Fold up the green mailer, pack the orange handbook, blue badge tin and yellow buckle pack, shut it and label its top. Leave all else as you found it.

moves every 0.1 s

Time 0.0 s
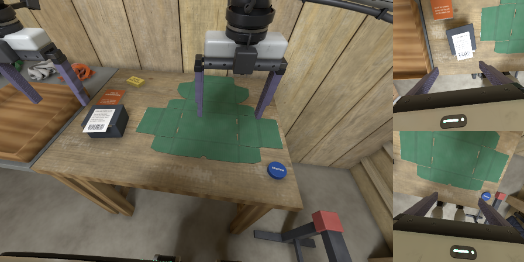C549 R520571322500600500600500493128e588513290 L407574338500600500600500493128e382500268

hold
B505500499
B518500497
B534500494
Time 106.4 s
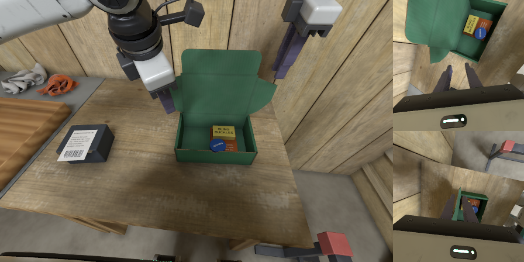C549 R557561353501599512494512401024e598515286 L481568332504594534541529414041e406523299

L493490526493517505500
L495491530493517505494
L496492533493517505500
L497492534493517505494
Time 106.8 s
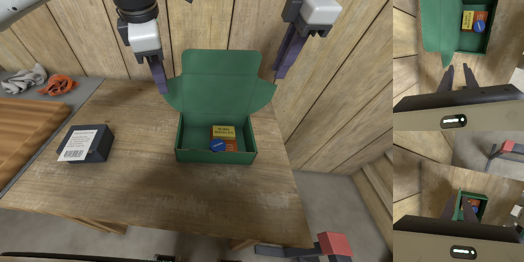C549 R557561353501599512494512401024e598515286 L478564345504598521516521403030e411522301

L497491534493517505500
L496492532494515505500
L497495520497509504500
L499498508
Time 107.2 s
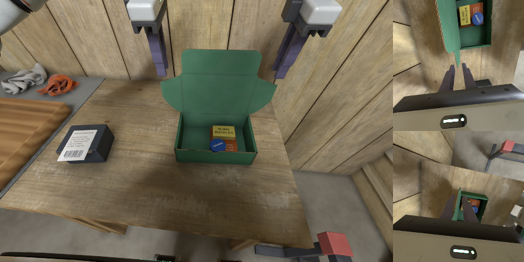C549 R557561353501599512494512401024e598515286 L477561356501599511496511401024e423519304

hold
L500500500501500500500
R500503500500500500497 L500503500501500500497e496498499
R500516501500499500500 L500516500
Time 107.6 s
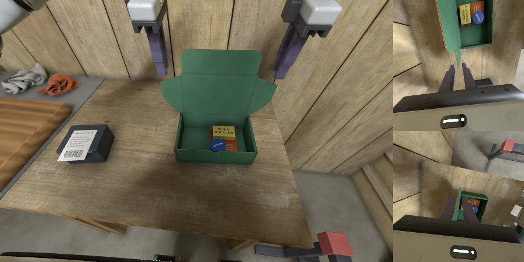C549 R557562353501599512494512401024e599516286 L477562357500599512494512401024e422519304

R500530502500498499500 L500530500500499499500
R500534504500498499497 L500535502
R499528503500501500500 L500528502500498500497
R500516497500508501497 L500516497500492499500
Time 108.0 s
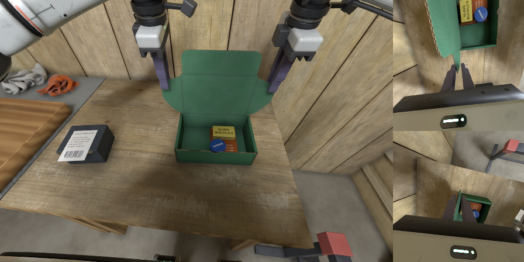C549 R557575354501599512495512401018e600521286 L477575358501599512496512401018e420526304

R500505491500514502500 L500505491500486498497
R499501488500517503497e508497494 L500501489500483498500
R497500488500518503500 L501501489500482498497
R497501489500518502497 L502501489500482498500e495498498
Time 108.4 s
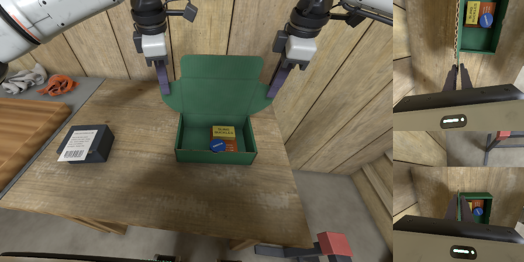C549 R556576350501599512472512405012e603521284 L477576354501599512520512403012e417527304

R497501489500518502500 L502501489499483498497
R497502489500518502497 L502501489499483498500
R496502489500518503500 L503502489500483497497
R497502491501518503500 L503503489501482497500
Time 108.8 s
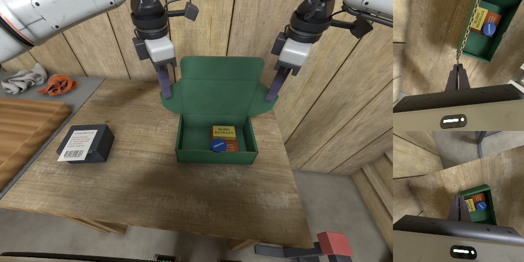C549 R555577345501599512447511416003e605521283 L479577349501599513544511411003e415527303

R496502490502518502500 L502502490501482498500
R496503490502519502500 L503503491502482498500
R495503491502519503500 L504503491502482497500
R495503492503518503500 L504503492502482497500
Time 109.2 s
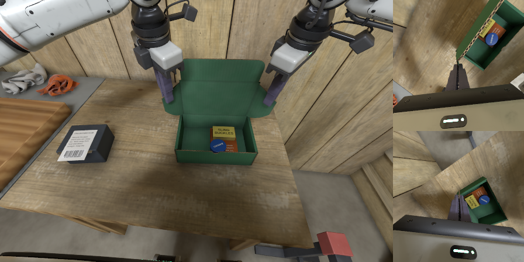C549 R553578341501599516426512434002e608521281 L480577345501599516567511426003e413528303

R495504492502518503500 L505503492502482497500
R494504492502518503500 L505504492502482497500e498498499
R493504493502518503500 L505504492502482496500
R493504493502518504500 L506504493502482496500
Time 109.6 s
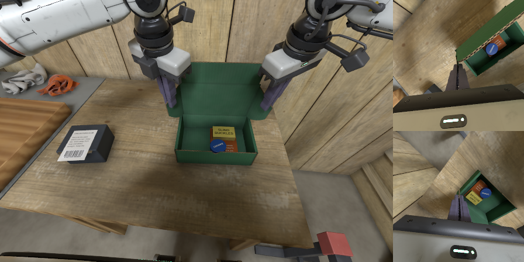C549 R550579338501598521412511453002e609521280 L482578342501598520582511444003e412528302

R493504494502518504500 L506504494502483496500
R493504494502518504500 L506504494502483496500
R492505495502518504500e499497500 L507504494501482495500
R492505495502518505500 L507504495501482495500
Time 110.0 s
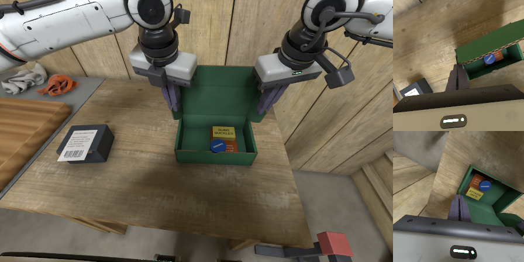C549 R547580336502597526402507482002e610521279 L485580339502597525596506471003e413529303

R492505496502517505500 L507504495502483495500
R492505497502517505500 L507504496502483495500
R492506497502516505500 L507505496502484495500
R495511493507510503500 L504510492507490496500
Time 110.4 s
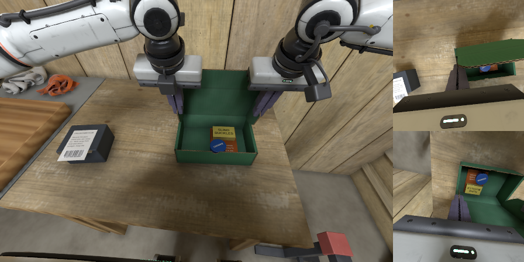C549 R544581334502595530400499508003e609521280 L488581337502596530600500496003e414530303

R497516489512504500500 L501516489512497498500
R499519488513501499500 L499518488514500499500
R499519489513500499500 L499519490513500499500e493506498
R499519491512499499500 L499518492512500499500
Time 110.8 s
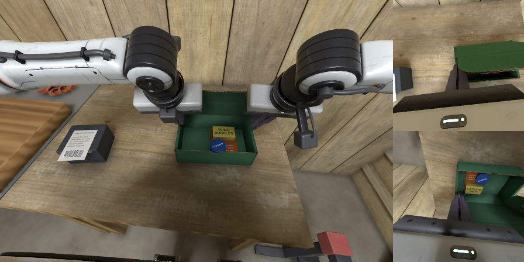C549 R543588329504587549401498511003e613524277 L488588332503587548600498498003e411533302

R499517493510499499500 L499516493511500499500
R499511496505500500500 L500510496
R500505499501500500500 L500504498501500500500
L500501500
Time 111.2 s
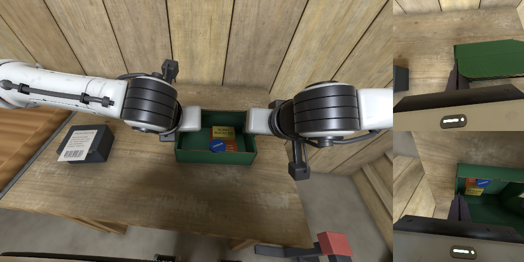C549 R543592327503581558401497510002e614527276 L488592330504582558600497498003e411536302

hold
L500500500499500500521
hold
hold
hold
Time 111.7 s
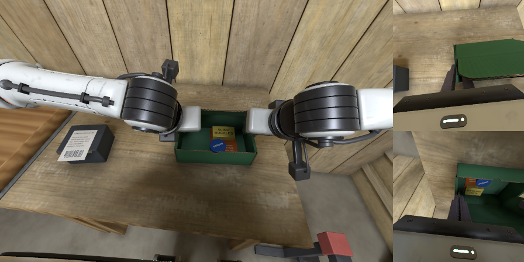C549 R543592327503581558401497510002e614527276 L488592330504582557600497498024e411536302

hold
hold
L500497499
L499482488
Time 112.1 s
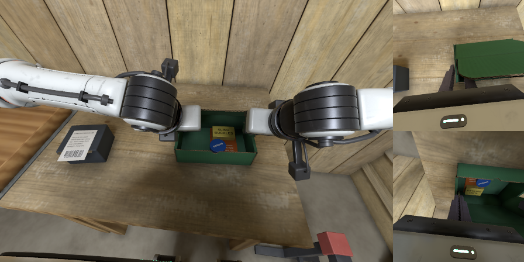C549 R543592327503581558401497510002e614527276 L488591329504582557600497498023e411535302

L495468478500501501500
L483473481497506504500
L471485492494511508500
L473485502493514509500
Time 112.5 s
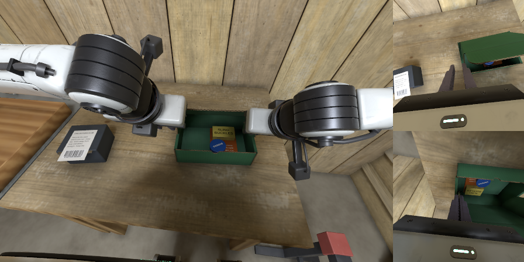C549 R543592327503581558401497510002e614527276 L479580323504585552599504486023e405529299

L483479508493515509500
L494472513492515509500
L501469517492515508540e507481500
L506468518493515508540e513480503
